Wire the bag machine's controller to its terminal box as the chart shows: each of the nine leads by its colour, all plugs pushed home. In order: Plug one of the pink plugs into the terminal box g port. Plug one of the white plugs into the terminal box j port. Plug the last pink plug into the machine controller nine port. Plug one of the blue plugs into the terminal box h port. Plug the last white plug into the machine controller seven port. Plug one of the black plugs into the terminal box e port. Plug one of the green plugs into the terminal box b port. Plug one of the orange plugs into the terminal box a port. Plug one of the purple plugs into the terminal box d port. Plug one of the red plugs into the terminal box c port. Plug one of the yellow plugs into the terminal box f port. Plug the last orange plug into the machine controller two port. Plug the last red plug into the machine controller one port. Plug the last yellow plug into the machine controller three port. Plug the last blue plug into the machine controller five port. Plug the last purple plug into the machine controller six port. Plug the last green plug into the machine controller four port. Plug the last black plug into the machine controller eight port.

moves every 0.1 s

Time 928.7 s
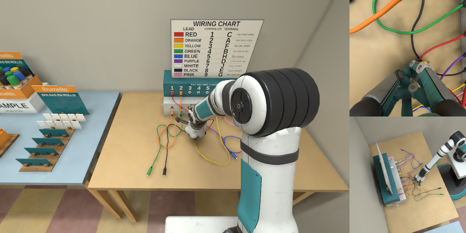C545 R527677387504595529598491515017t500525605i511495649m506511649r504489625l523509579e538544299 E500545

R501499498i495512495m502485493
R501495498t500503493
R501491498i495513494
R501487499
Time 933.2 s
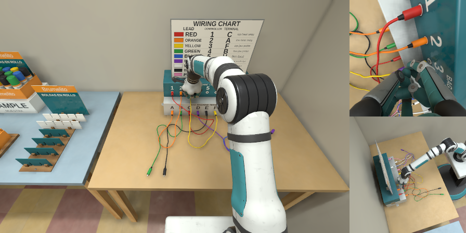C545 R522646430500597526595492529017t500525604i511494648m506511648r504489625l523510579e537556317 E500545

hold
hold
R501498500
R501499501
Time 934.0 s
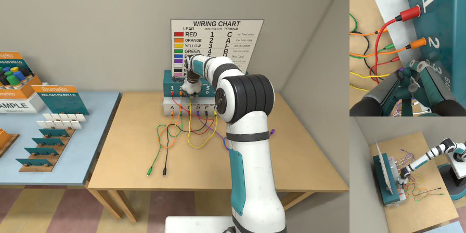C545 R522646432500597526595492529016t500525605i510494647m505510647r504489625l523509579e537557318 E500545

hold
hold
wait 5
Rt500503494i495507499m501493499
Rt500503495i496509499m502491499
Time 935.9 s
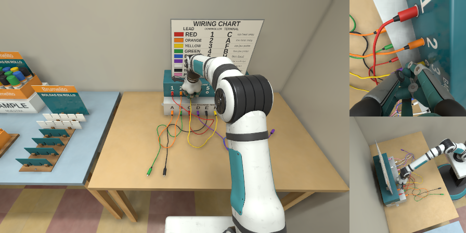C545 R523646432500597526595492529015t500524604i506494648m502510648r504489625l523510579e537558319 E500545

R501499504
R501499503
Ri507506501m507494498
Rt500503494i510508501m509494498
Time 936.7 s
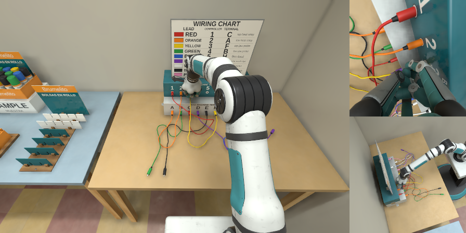C545 R523646433500596527595492529015t500525605i508492646m502509645r504489625l523510579e537559320 E500545

R501498504504500500500
R501498504
R501498504502500500500
hold
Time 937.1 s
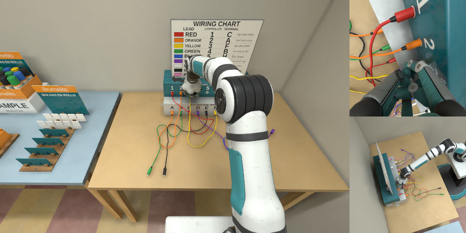C545 R523646434501596529595491528013t500525606i507491646m500508645r504489624l524509579e537558319 E500545

R501498503t500504494i501509501m506498502
Rt500503494i499511500m510498503
Ri497512499m512498504
Ri498512499m513500504
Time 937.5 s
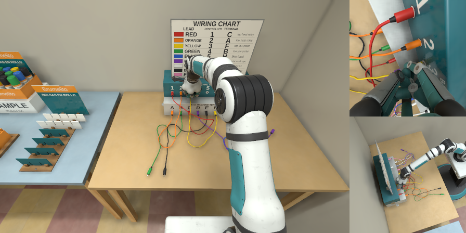C545 R523646434501596529595491528014t500525605i505491647m499509646r504489625l523509579e537558319 E500545

Rt500503494m514500504
Rt500503494i500511498m514501503
hold
hold
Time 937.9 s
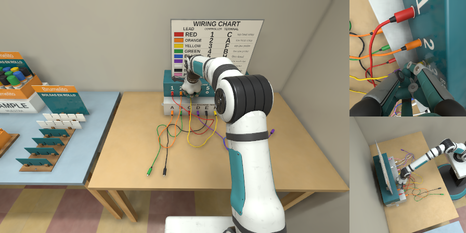C545 R523646434501596529595491528015t500525604i505493647m500511646r504489625l523510579e537558319 E500545

R501498503503500501500
R501498504505500501500
R501498505505500500500
R501498506505500500500
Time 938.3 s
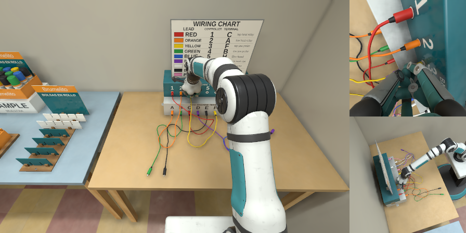C545 R523646435500594534595490528016t500524605i503493646m499511646r504489624l523509579e537557318 E500545

hold
hold
hold
hold
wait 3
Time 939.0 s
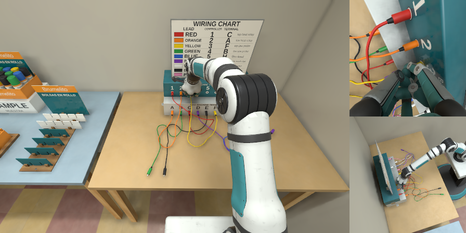C545 R523646435500594535595489528016t500525605i504494646m499512646r504489624l523509579e537556317 E500545

R500499504502500500500
R500499505504500500500
hold
hold
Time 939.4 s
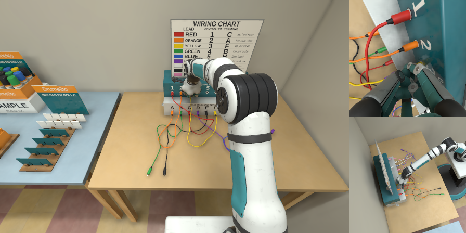C545 R522646436501593538595488527016t500524604i503494646m499511646r504489624l523510579e537556317 E500545

hold
R501499501
R501500498
R501500496
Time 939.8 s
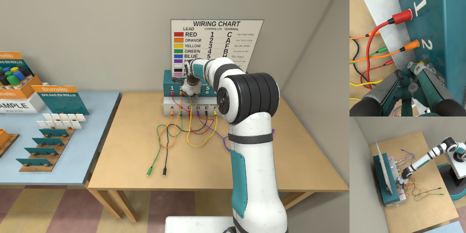C545 R522646434500592538596488527017t500524606i505494647m501512647r504489624l524509579e537555316 E500545

R502500494
R502500495t500504494i502504499m504492498
R502500496t500503494i501506498m503486496
Ri500507498m502485496
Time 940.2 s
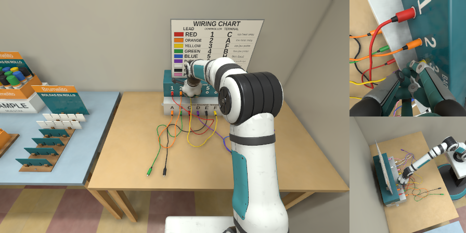C545 R523646433500592538596488527017t500525605i511494648m506512649r504489625l523510579e537554314 E500545

Ri497510496m502485495
Rt500503494i493513494m501484493
Rt500503495i490514492m500482492
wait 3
Rt500503494i506498500m504505501
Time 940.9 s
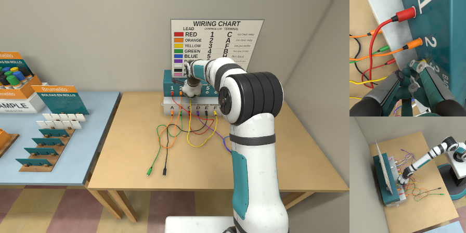C545 R523647433500592538596488527016t500525605i511494648m506510649r504489625l523510579e537553314 E500545

hold
Rt500503494i506498500
Ri507499500m504505500
Rt500504494i506498500m505505500
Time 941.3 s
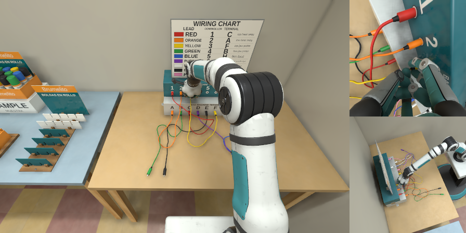C545 R523647432500592538595488527020t500525605i518492648m509515649r504489625l523509579e537553314 E500545

Ri508498501m506504500
R501499499t500503494i506498501m506504500
Rm507505501
Rm507507502
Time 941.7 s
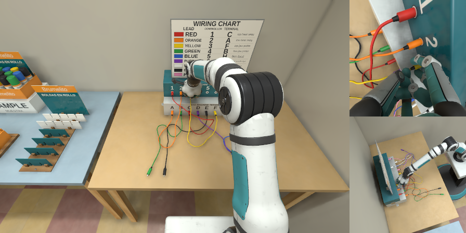C545 R523647432500592538595488527026t500525604i524490649m515521649r504489625l523510579e537553314 E500545

Rt500503494m502503502
Ri501501499m500501499
Rt500503494i502501499
R501497498t500503494i502501499m500501498
R501489492499500500500t500503495i502501499m500501498
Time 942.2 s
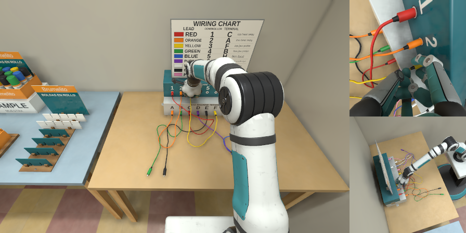C545 R523646432500592538595488527027t500524606i526491647m517523648r504489625l524509579e537553313 E500545

R501480484497500500500m500500498
R502476471494498500500
R505478460492494500500
R510484456494487500500
